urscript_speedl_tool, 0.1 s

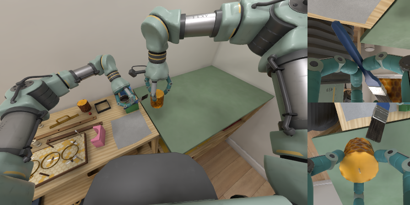R 12 297 350, 0 100 0, 23 0 97, 56, tips 0 -33 146, 29 18 146, -35 20 146. L -111 387 362, 50 70 -50, 35 36 86, 7, tips 0 15 131, 6 -7 131, -6 -8 130. Base. Head -4 45. Camera 548, 0 71 70, 100 0 0

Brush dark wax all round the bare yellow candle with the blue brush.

speedl(in_tool([0.000, 0.000, 0.000, 0.00, 0.00, 0.00]), a=5) # right
rq_move(181) # right
set_thumb([0.000, 0.000, 0.000]) # right
set_index([0.000, 0.000, 0.000]) # right
set_middle([0.000, 0.000, 0.000]) # right
speedl(in_tool([-0.028, 0.012, 0.026, 0.00, 0.00, 0.00]), a=5) # left
rq_move(255) # left
set_thumb([0.000, 0.000, 0.000]) # left
set_index([0.000, 0.000, 0.000]) # left
set_middle([0.000, 0.000, 0.000]) # left
set_base([0.000, 0.000, 0.00])
set_head([0.00, 0.00])
